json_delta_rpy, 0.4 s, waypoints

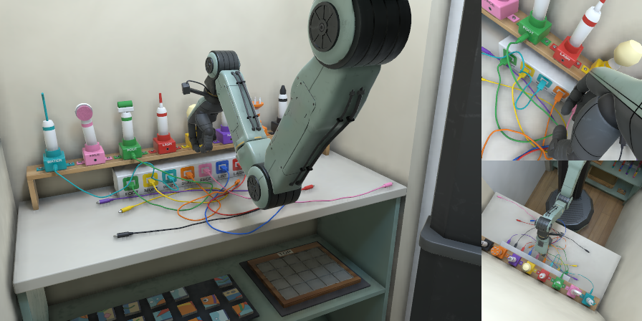R 578 -246 141, -15 20 -97, 85 -48 -23, 10, tips 22 35 129, 23 77 131, 8 53 90, -13 48 80. Base. Camera -127 633 533, 51 -79 -35, -84 -54 -2

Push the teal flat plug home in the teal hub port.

{"arm": {"position": {"x": 4.3, "y": 25.2, "z": 0.7}, "rotation": {"roll": -0.5, "pitch": -1.0, "yaw": 11.9}, "thumb": {"thumb_x": -0.2, "thumb_y": 0.1, "thumb_z": 0.2}, "index": {"index_x": -0.2, "index_y": 0.0, "index_z": 0.0}, "middle": {"middle_x": 0.0, "middle_y": 0.0, "middle_z": -0.7}, "ring": {"ring_x": 0.0, "ring_y": 0.0, "ring_z": -0.6}}}
